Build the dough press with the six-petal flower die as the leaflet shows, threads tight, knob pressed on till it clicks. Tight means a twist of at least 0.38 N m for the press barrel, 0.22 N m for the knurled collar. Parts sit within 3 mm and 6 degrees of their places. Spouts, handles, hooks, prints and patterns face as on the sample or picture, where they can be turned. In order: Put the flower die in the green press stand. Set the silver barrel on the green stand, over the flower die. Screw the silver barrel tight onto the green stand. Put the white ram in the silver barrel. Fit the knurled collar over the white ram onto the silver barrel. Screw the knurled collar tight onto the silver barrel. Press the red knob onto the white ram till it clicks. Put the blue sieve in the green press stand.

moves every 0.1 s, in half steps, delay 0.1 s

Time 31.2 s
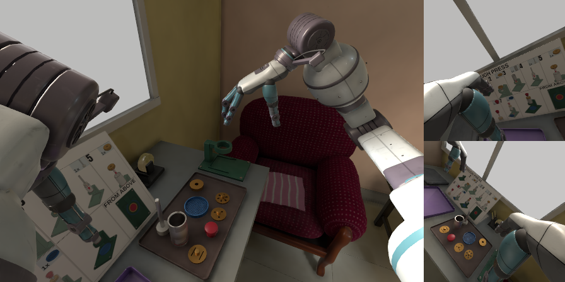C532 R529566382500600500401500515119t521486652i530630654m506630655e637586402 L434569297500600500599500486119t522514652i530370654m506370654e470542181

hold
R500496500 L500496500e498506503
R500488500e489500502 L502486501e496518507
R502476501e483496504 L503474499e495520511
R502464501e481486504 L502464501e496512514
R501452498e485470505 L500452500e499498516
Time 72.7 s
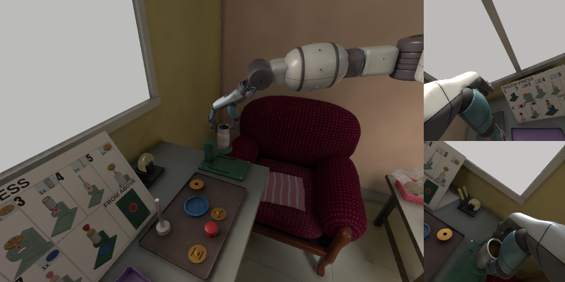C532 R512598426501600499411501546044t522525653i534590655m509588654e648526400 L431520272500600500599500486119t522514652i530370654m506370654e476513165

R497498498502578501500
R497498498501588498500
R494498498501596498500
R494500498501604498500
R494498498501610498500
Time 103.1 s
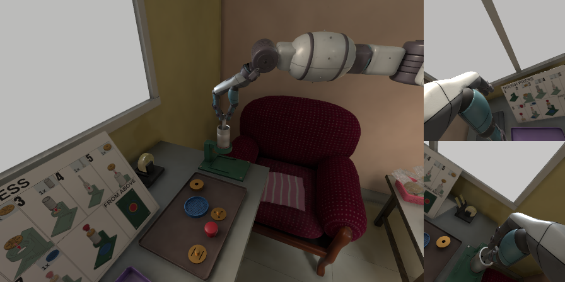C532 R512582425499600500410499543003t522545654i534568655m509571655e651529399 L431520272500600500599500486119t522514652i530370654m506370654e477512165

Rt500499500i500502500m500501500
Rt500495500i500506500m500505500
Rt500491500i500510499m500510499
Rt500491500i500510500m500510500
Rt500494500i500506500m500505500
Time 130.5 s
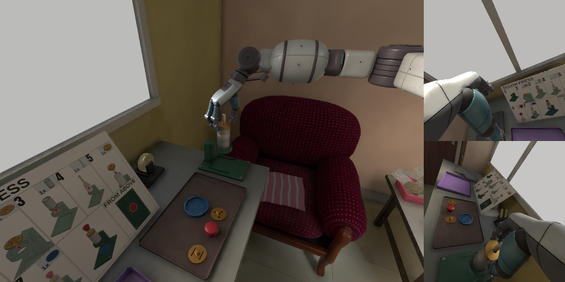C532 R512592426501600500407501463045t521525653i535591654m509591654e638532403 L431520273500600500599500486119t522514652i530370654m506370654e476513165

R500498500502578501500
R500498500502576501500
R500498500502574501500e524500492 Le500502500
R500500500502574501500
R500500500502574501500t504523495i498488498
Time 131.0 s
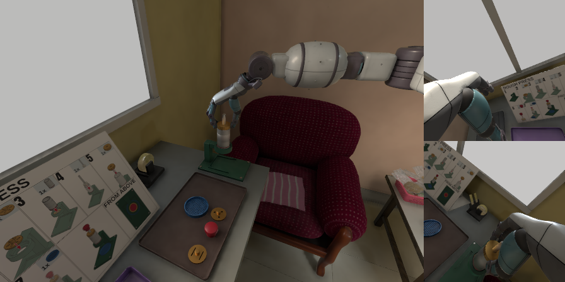C532 R512592426501600500404501528045t521525653i535591654m509591654e649533400 L431520272500600500599500486119t522514652i530370654m506370654e476513165

R500500500500576500500e487498506 Le500502500
R497500501500580500500
R497500501500586500500
R497500501501592498500
R497500501501598498500
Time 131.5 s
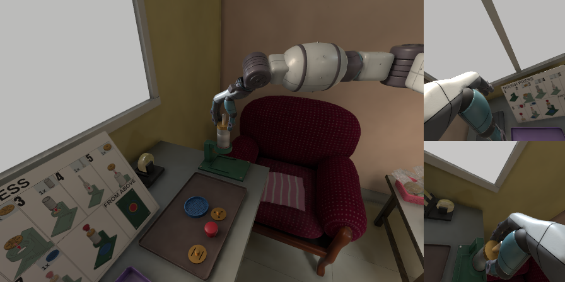C532 R512592426499600499444500583045t522524653i534590655m509590654e645532401 L431520272500600500599500486119t522514652i530370654m506370654e476514166

R497500501499604497500
R497500501499606497500
R497500501500600496500
R497500501500578496500
R497500501500554496500
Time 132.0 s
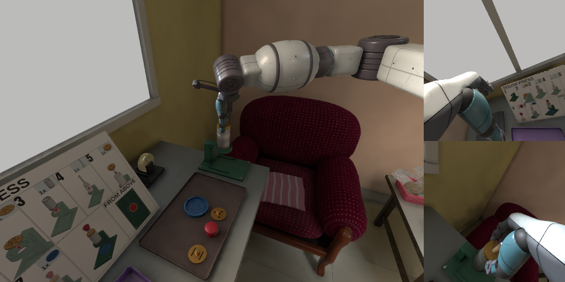C532 R512592426499600500527500596045t521524653i534590654m509590654e623527406 L431520272500600500599500486119t522514652i530370654m506370654e476513166

R497500501499528497500
hold
hold
hold
Ri498490498m500491498
R499500502498498499500t502511498i499495499m500496499
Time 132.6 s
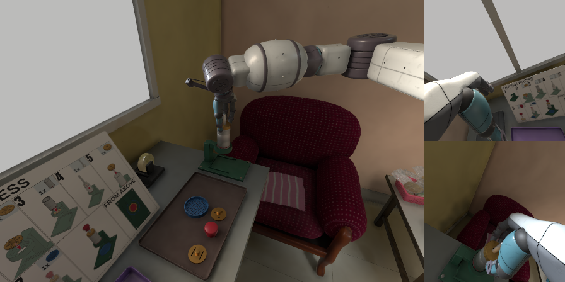C532 R512592426499600501543500590045t521524653i534590654m509590654e615526407 L431520272500600500599500486119t522514652i530370654m506370654e476514166

R499500502498496499500t500499500i501500500m500499500
R499500502498494499500i500501500m500501500
R498500499498494499500i500501500
R498500499498494499500t500501500i500501500m500501500
R500500500498492499500t500499500i500502500m500502500
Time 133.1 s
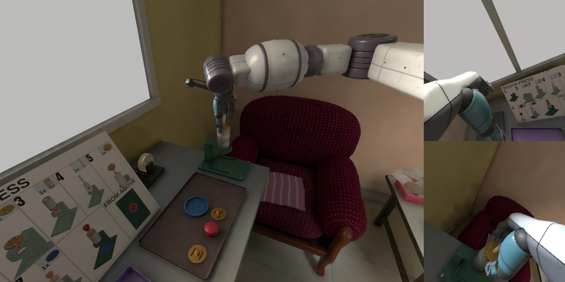C532 R512592426500600500540500592050t520521653i534592655m509592654e615526407 L431520272500600500599500486119t522514652i530370654m506370654e476514166

R500500500500480500500t501496500i500506500m500505500
R500500500500462500500t501492500i500508500m500510500
R502500501500434500500t501494500m500508500
R502500501499410502500t500497500m500504500e596522487 Le500502500
R504500500499398502500
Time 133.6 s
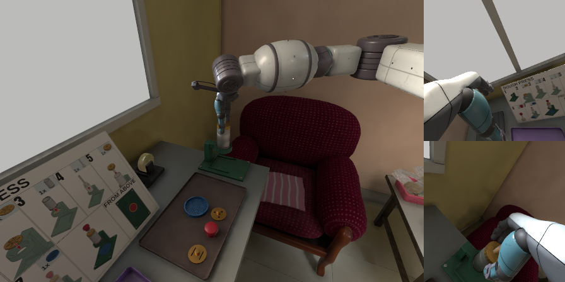C532 R511592426501600500507500600065t521515653i534599655m509601654e622527406 L431520272500600500599500486119t522514652i530370654m506370654e476514165

R503500499499392502500t500501500
R504502500501394503500e595524473
R502500501500402504500
R500500500498410503500
R500500500498416503500e537510486
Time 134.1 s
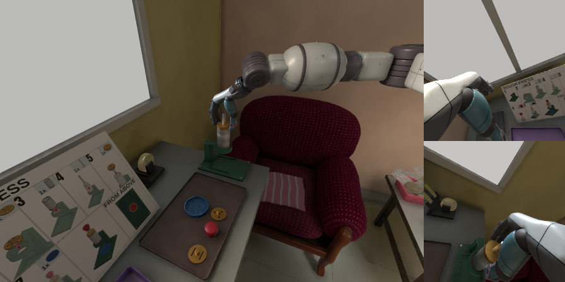C532 R512592426501600501428500570064t521515653i534600655m509601654e645532401 L431520272500600500599500486119t522514652i530370654m506370654e476514166

R499500502498420503500
R499498502498422503500e506490499 Le500500500
R500500500499424502500
R500500500499426502500
R499500502497424501500
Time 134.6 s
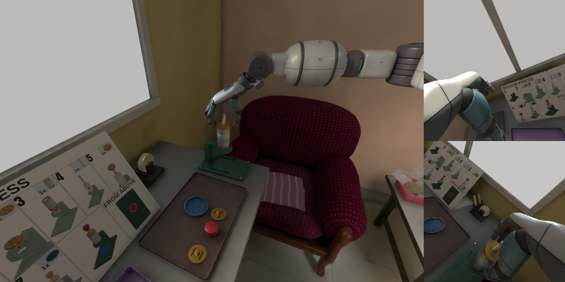C532 R512592426500600501400500509064t521515653i534600655m509601654e649531400 L431520272500600500599500486119t522514652i530370654m506370654e476514166

R499500502497422501500
R496500500497418501500
R498500499498412499500
R498500499498404499500
R498500499498398499500
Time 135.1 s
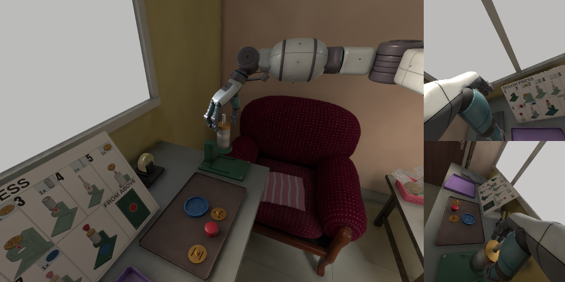C532 R512592426500600501419500442064t521515653i534600655m509601654e637529403 L431520273500600500599500486119t522514652i530370654m506370654e476514166

R497500498498394499500
R495498497501392498500
R497500498501392498500e380478507
R497500498499394497500
R498498499500402496500t500503500i499497500m500498500e404476494
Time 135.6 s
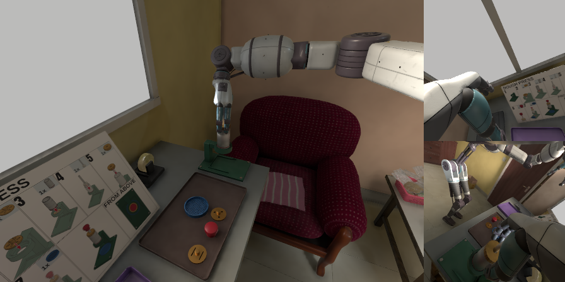C532 R512592426498600500496500400064t521515653i534600655m509601654e610525407 L431520272500600500599500486119t522514652i530370654m506370654e476514166

R499500497500424496500t500506500i499494500m500494500
R500498500502450497500t500509500i500491500m500491500
Rt500511500i500489500m500489500
R500500500501496498500t500510500i500489500m500489500
Rt500501500i500499500m500500499
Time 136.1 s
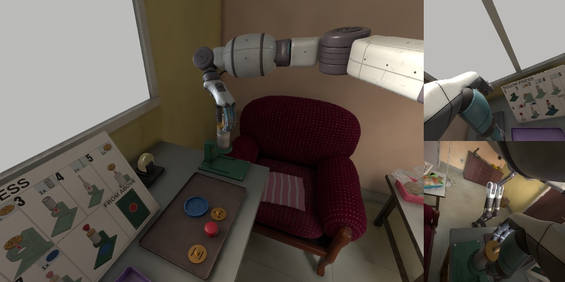C532 R512592426500600500542500409048t521523653i534592655m509592655e596522406 L431520272500600500599500486119t522514652i530370654m506370654e476514166

R500500500500508500500t501515497i499493498m500495498
R500500500500516500500t503530492i498487496m499489495
R500500500498530499500t504537490i498482496m499485495
R500498500498548499500t504535490
R501498498500568500500t504537489i498479495m500482495
